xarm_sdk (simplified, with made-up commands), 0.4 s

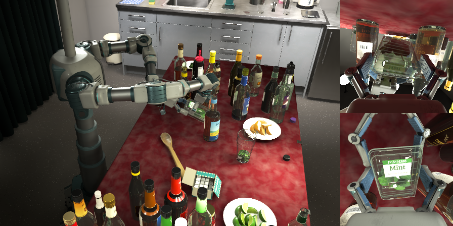R 591 -107 1002, -27 34 -90, 48 86 18, 92. L 571 -97 988, 84 -40 -38, 39 92 -10, 95. Camera 215 -1507 1963, 14 81 -57, 98 -17 0
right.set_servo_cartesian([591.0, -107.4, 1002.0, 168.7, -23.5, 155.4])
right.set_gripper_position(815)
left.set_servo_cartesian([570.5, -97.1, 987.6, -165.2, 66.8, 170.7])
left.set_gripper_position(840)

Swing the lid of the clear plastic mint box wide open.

right.set_servo_cartesian([597.0, -111.5, 1006.3, 166.3, -22.5, 156.1])
right.set_gripper_position(739)
left.set_servo_cartesian([563.8, -96.0, 983.7, -160.8, 65.6, 174.3])
left.set_gripper_position(761)
